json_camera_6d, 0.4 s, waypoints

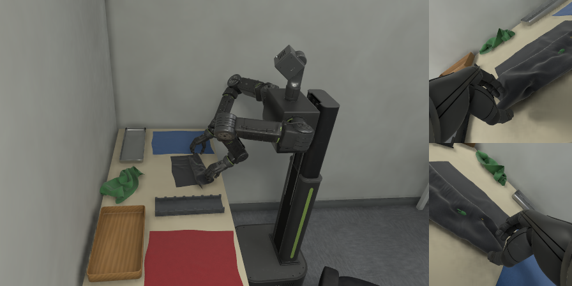R -97 56 1871, -17 88 44, -94 -2 -33, 30, tips 13 18 104, 18 61 105, 3 61 105, -10 61 102, -24 63 92. L -14 175 1688, -27 78 57, 92 4 38, 32, tips 13 -17 104, 17 -62 105, 3 -62 105, -10 -63 102, -23 -64 92. Base. Camera 1069, 7 -85 -52
{"right": {"position": [-0.097, 0.056, 1.871], "rotation": [0.284, 0.474, -0.833, -0.943, -0.020, -0.332], "gripper": 0.030, "thumb": [0.013, 0.018, 0.104], "index": [0.018, 0.061, 0.105], "middle": [0.003, 0.061, 0.105], "ring": [-0.010, 0.061, 0.102], "little": [-0.024, 0.063, 0.092]}, "left": {"position": [-0.014, 0.175, 1.688], "rotation": [-0.274, -0.630, 0.727, 0.923, 0.041, 0.383], "gripper": 0.032, "thumb": [0.013, -0.017, 0.104], "index": [0.017, -0.062, 0.105], "middle": [0.003, -0.062, 0.105], "ring": [-0.010, -0.063, 0.102], "little": [-0.023, -0.064, 0.092]}, "base": [0.000, 0.000, 0.000]}

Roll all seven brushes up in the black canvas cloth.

{"right": {"position": [-0.099, 0.076, 1.881], "rotation": [0.286, 0.477, -0.831, -0.939, -0.032, -0.342], "gripper": 0.030, "thumb": [0.012, 0.018, 0.104], "index": [0.018, 0.061, 0.105], "middle": [0.003, 0.061, 0.105], "ring": [-0.010, 0.060, 0.102], "little": [-0.024, 0.064, 0.092]}, "left": {"position": [-0.016, 0.192, 1.700], "rotation": [-0.276, -0.632, 0.725, 0.921, 0.041, 0.387], "gripper": 0.033, "thumb": [0.013, -0.016, 0.105], "index": [0.017, -0.062, 0.106], "middle": [0.003, -0.062, 0.105], "ring": [-0.010, -0.062, 0.102], "little": [-0.023, -0.064, 0.092]}, "base": [0.000, 0.000, 0.000]}
